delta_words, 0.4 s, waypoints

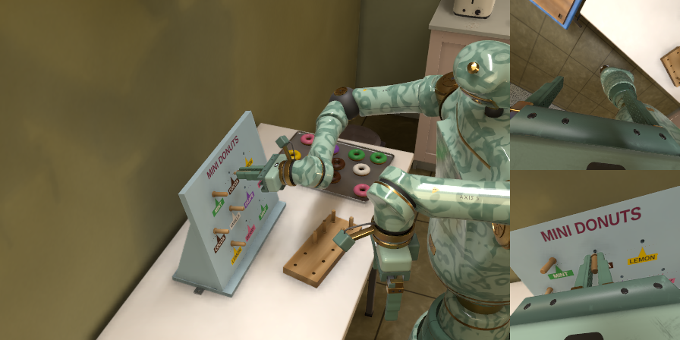R -69 1020 1361, -89 26 37, 39 0 92, 10. L 198 844 781, 0 100 0, -1 0 100, 110. Base. Camera 1279, -2 60 80, 100 4 0

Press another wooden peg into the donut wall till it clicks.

R left 4 down 1 away 2 tipaway 0 close 10 L right 0 B500500500
